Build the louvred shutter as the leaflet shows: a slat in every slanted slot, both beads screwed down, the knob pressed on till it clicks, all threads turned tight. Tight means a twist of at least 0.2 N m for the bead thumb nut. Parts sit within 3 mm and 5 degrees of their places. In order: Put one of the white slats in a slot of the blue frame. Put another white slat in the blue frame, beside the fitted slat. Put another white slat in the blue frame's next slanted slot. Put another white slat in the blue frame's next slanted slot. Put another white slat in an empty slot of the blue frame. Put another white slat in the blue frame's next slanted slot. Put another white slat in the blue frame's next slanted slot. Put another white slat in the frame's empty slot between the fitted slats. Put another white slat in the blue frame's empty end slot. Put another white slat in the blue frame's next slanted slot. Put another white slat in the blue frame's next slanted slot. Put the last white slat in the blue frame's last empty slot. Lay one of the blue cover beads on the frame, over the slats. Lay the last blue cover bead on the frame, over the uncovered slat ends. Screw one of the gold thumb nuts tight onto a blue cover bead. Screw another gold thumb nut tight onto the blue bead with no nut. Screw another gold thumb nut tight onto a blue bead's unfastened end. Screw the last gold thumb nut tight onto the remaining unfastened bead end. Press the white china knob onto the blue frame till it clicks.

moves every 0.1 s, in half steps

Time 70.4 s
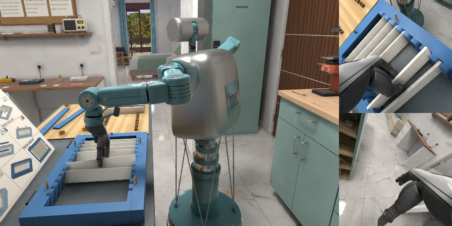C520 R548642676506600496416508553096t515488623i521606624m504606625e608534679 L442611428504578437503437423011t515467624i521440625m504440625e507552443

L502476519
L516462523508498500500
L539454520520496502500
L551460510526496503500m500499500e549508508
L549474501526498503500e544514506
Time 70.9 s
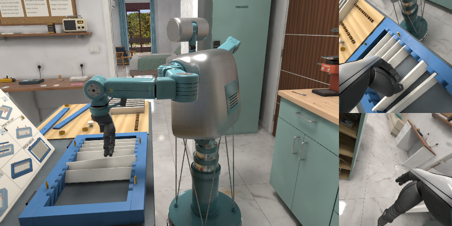C520 R548642676506600496416508553096t515488623i521606624m504606625e608534679 L449602433503584446505446416012t515467624i521440625m504440625e514552444

L532492492518498501500
L515510485
L505518483
L501518486
L500512490
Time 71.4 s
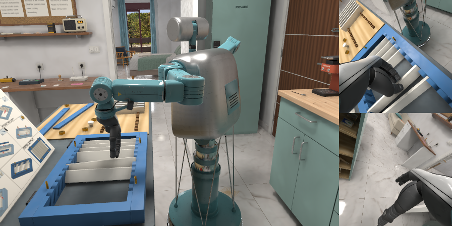C520 R548642676506600496416508553096t515488623i521606624m504606625e608534679 L453604430503588453506453412012t515467624i521440625m504439625e518554445

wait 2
L500500500
hold
L500498502
L500480512
L498462530502500500500
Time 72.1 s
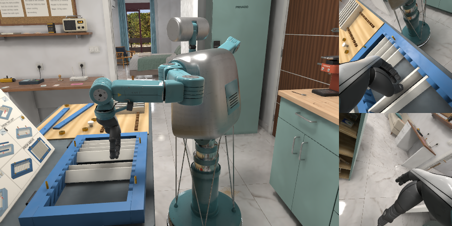C520 R548642676506600496416508553096t515488623i521606624m504606625e608534679 L453603430503588453506453412012t515467624i521440625m504439625e518553445

L495460560504500499500
L489472588508500500500
L486486603510500500500
L485494607512500500500e486510497
L485496609512500500500e478512496
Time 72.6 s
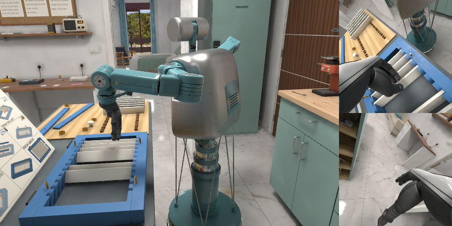C520 R548642676507600496416508553096t515488623i521606624m504606625e608534679 L451597453503591459506459409012t515467624i521440625m504439625e516552445

L485498609512498502500e474512495
L485498609512498502500
L485498611514500501500
L485498611514500501500
L485500611514500501500
